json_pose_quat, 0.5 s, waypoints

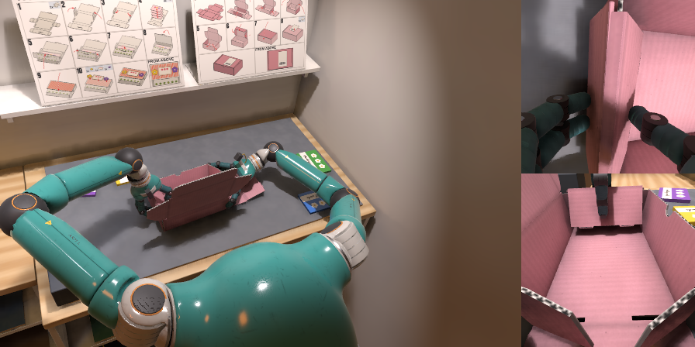R 546 -108 52, -6 92 -39, 100 7 1, 126, tips 0 -90 136, 12 91 136, -12 90 137. L 527 88 52, 3 -30 -95, 8 -95 31, 34, tips 0 27 145, 12 -23 146, -12 -24 147. Base. Camera -293 276 1024, 60 -40 -69, -44 -89 13
{"right": {"position": [0.546, -0.108, 0.052], "rotation": [0.402, -0.566, -0.610, -0.382], "gripper": 0.126, "thumb": [0.000, -0.090, 0.136], "index": [0.012, 0.091, 0.136], "middle": [-0.012, 0.090, 0.137]}, "left": {"position": [0.527, 0.088, 0.052], "rotation": [0.154, 0.987, 0.043, 0.006], "gripper": 0.034, "thumb": [0.000, 0.027, 0.145], "index": [0.012, -0.023, 0.146], "middle": [-0.012, -0.024, 0.147]}, "base": [0.000, 0.000, 0.000]}

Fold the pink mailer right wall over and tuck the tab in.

{"right": {"position": [0.546, -0.110, 0.055], "rotation": [0.410, -0.562, -0.607, -0.384], "thumb": [0.000, -0.082, 0.140], "index": [0.012, 0.082, 0.141], "middle": [-0.012, 0.082, 0.140]}, "left": {"gripper": 0.032, "thumb": [0.000, 0.026, 0.145], "index": [0.012, -0.022, 0.146], "middle": [-0.012, -0.023, 0.147]}}
